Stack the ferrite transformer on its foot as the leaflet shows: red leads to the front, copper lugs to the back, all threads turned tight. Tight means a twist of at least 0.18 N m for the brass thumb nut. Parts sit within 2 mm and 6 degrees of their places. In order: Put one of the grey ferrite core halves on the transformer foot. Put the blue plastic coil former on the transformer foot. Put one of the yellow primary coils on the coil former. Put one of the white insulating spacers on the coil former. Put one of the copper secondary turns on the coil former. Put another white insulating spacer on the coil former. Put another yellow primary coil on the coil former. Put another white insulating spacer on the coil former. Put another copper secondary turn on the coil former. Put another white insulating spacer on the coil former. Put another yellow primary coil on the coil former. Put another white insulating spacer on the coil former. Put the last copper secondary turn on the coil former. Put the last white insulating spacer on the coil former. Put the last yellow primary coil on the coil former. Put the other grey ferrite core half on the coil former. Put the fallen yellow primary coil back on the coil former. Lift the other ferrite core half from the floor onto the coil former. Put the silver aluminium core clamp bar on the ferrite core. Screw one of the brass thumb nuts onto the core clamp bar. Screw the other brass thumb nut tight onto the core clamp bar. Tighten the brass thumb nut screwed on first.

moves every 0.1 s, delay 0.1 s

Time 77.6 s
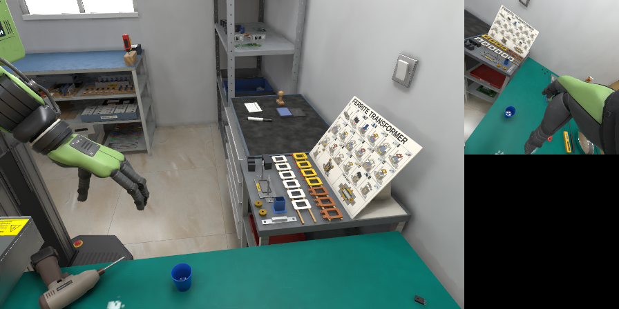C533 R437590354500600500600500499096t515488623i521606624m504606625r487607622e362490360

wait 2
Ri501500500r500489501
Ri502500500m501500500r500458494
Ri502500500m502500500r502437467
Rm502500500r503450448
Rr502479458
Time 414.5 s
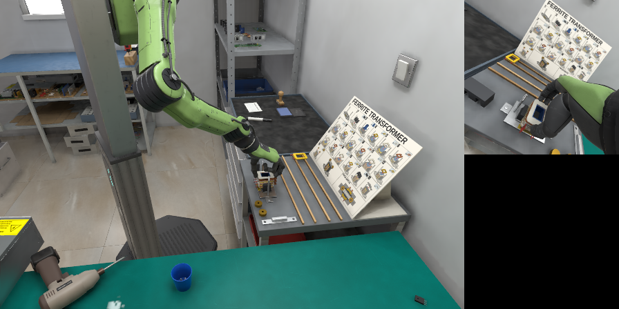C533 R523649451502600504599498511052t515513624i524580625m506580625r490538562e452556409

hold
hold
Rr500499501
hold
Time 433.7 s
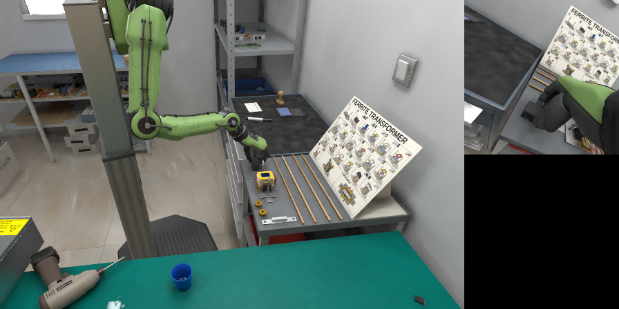C533 R517657485501599510600498506022t515528624i524565625m506565625r490540560e427596445

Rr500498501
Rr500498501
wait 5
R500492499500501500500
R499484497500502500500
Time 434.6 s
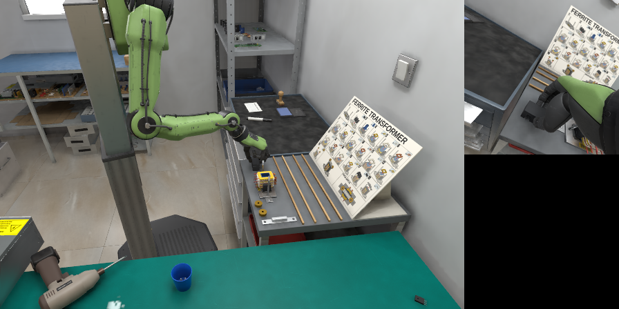C533 R517657485501599510600498505022t515528624i524565625m506565625r490537562e427596445

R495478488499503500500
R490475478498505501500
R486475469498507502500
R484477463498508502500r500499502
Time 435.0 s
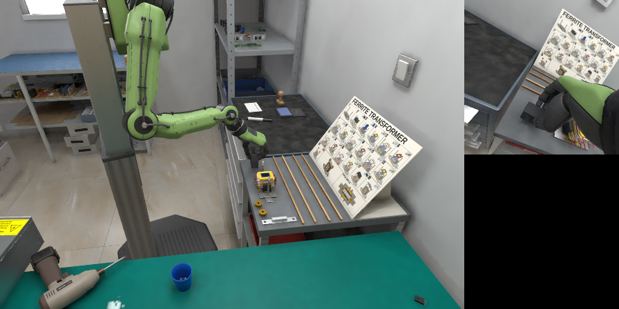C533 R514647479501600509600499499019t516529624i523562625m506566626r490537562e426590433

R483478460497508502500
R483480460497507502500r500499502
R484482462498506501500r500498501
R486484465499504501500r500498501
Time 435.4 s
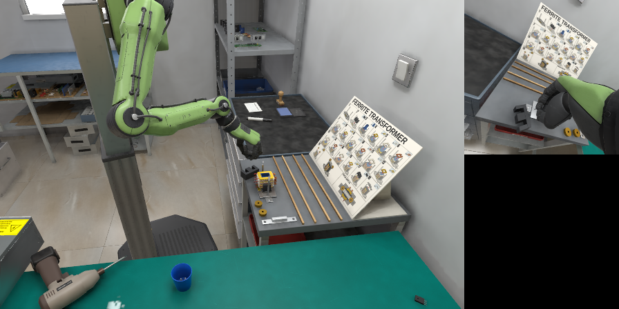C533 R506638461499600505599502488000t516544620i523557623m506557622r490536564e429572409

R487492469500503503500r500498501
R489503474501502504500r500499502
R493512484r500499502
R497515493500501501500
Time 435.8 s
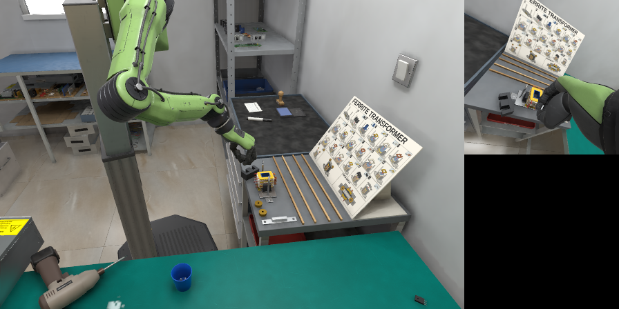C533 R501636449495600506599505485000t516544620i523557623m506557622r490534566e436555397

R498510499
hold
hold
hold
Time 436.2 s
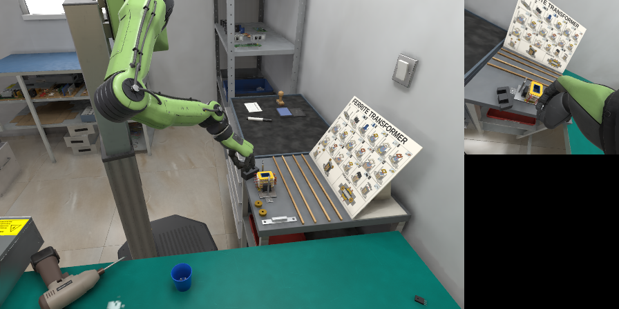C533 R501640448495600506599506484000t516544620i523557623m506557622r490533567e434558399

hold
R500495500t499483505i501509502m501510503r500507499
R500491500t499475505i501518502m501518503
R500490500t499470503i501524501m501524502
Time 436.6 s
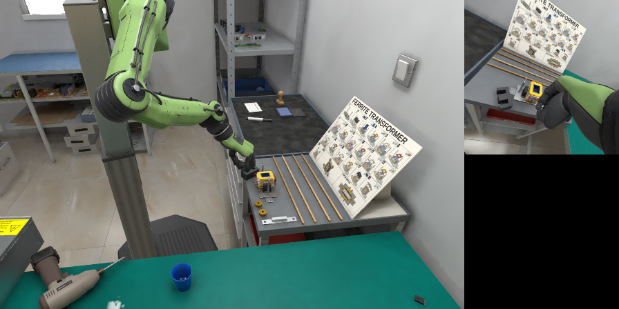C533 R501639448495600506599506484011t516536623i523562624m506562624r490537566e436556398

R500491500t500472501i500526501m500525501
R499494500t500481500i500517500m500517500
hold
R500499500500500500500
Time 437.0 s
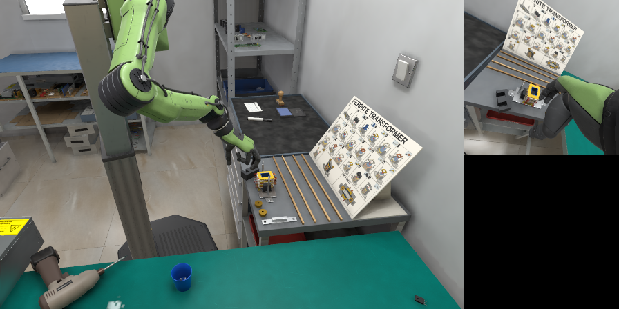C533 R501636448495600506599506484071t515504625i524590626m507590626r490540566e439552396

R500500500
B500500501
B500500509
B500500525
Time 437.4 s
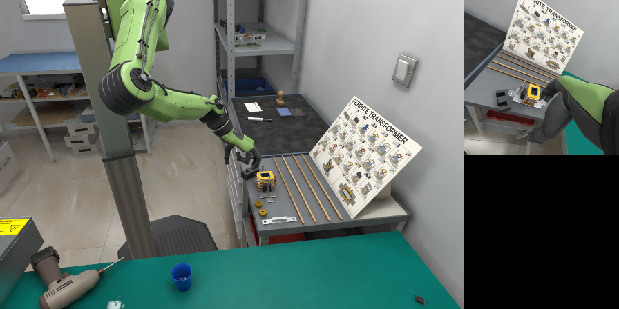C533 R501636448495600506599506484074t515502624i524591625m507591625r490540566e440552396

B500500543
R501500502 B500500556
B500500564
B500500565
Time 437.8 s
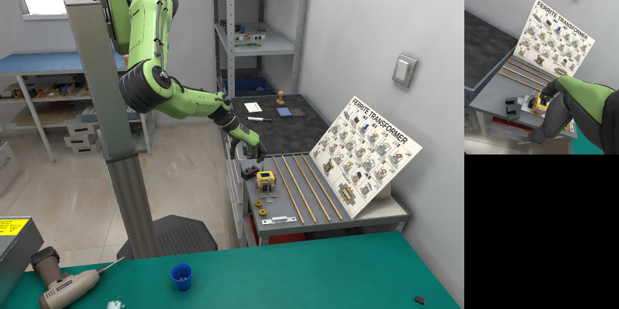C533 R508636462494600505600506497074t515502624i524591625m507591625r490540566e456552403

B500500561
B500500551
B500500537
B500500519
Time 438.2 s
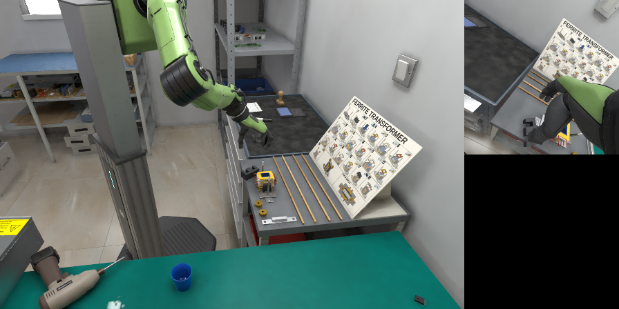C533 R513636478493600504599506513074t515502624i524591625m507591625r490540566e469552410

hold
R499500499
hold
hold
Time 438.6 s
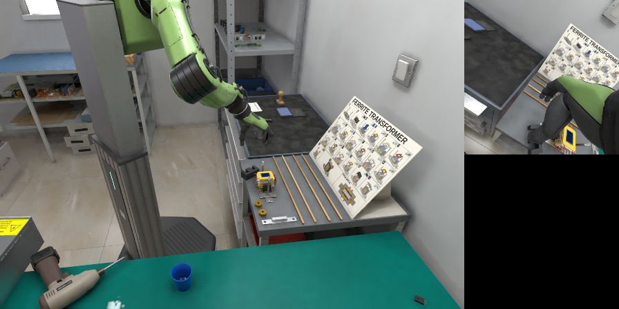C533 R514636482493600504598506517074t515502624i524591625m507591625r490540566e472552412

hold
R499504497500498501500
R499507493501495502500
R498510490502492503500
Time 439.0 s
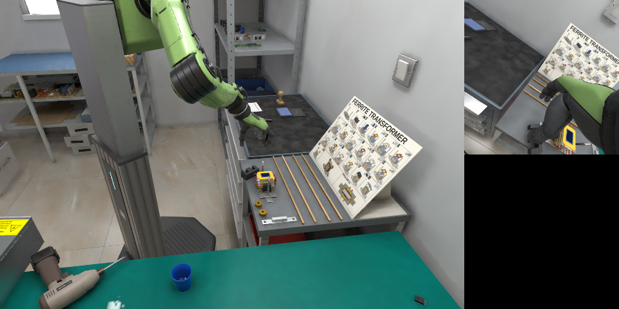C533 R514637481492600504598507519074t515502624i524591625m507591625r490540566e473550412

R498512489502489503500
R498513488503486504500
R497514487505484504500
R497515487506483503500
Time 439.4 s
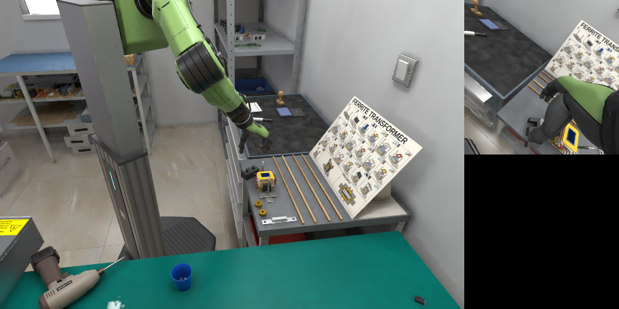C533 R513641477487599505594510533074t515502624i524591625m507591625r490540566e478544411

R497515487508483502500
R497514487509486499500
R497513489509490497500
R497511493507494496500
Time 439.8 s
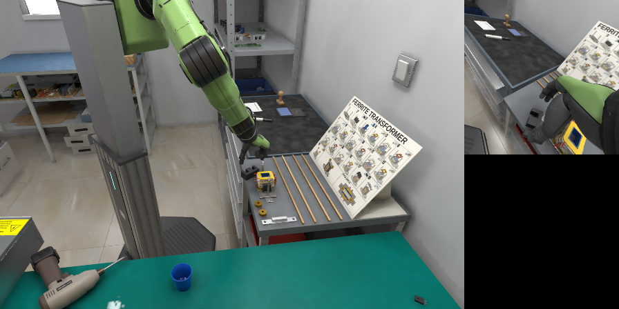C533 R512648470483598514582506557074t515502624i524591625m507591625r490540566e475544410

R498510497504498496500
R500507500501500497500
R500504501
R500502500500500500500
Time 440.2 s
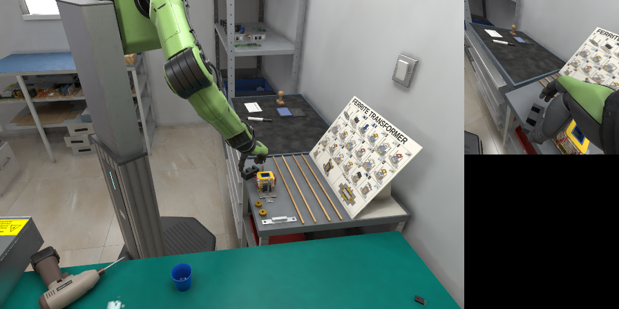C533 R511652469488598519580498560074t515502624i524591625m507591625r490540566e469549410

hold
hold
hold
R499504501498500497500
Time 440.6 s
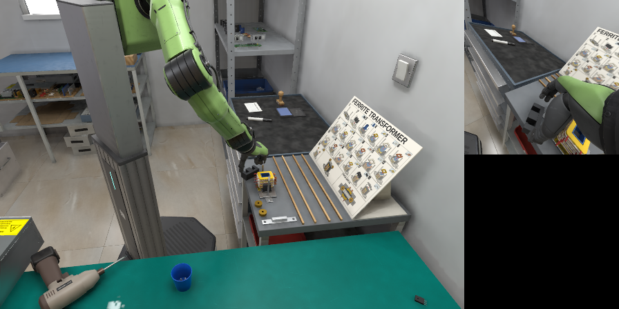C533 R511652469488597519580498560074t515502624i524591625m507591625r490540566e470549410

R499508502496500494500
R499508502494500494500
R499508502493500494500
R499509502492500495500
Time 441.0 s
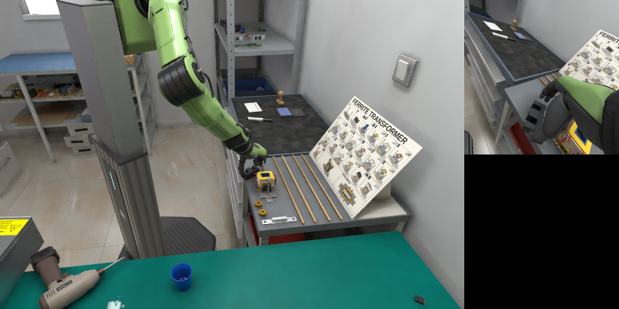C533 R511656469496599511579497561074t515502624i524591625m507591625r490540566e464555411

R499509502493500495500
R499509502494500496500
R500509501495500497500
R500506500
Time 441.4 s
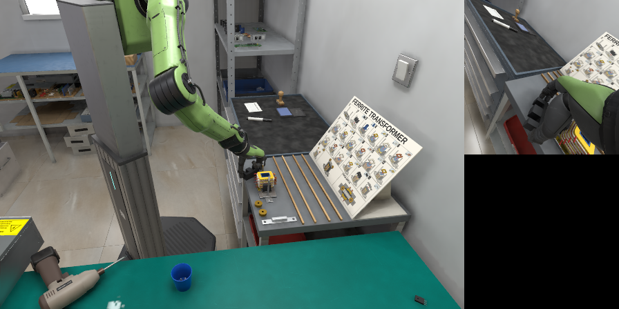C533 R511660470502600501579498561074t515502624i524591625m507591625r490540566e458561414

hold
R500500501500500500500
hold
Rt500504500i500496500m500496500
Rt500505500i500495500m500495500
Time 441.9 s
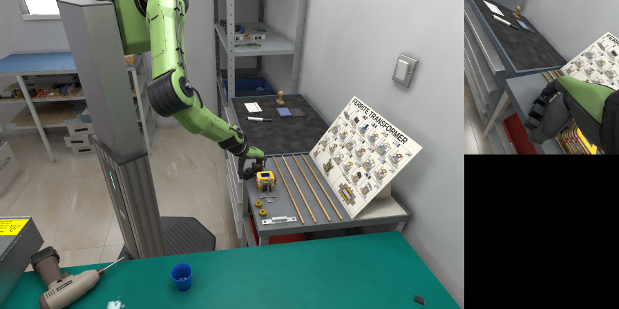C533 R511661470502600501579498561074t515502624i524591625m507591625r490540566e457562414

Rt500505500i500495500m500495500
Rt500505500i500495500m500495500
Rt500505500i500495500m500495500
Rt500501500i500499500m500499500
Rt500510500i499496500m500496499r500500499
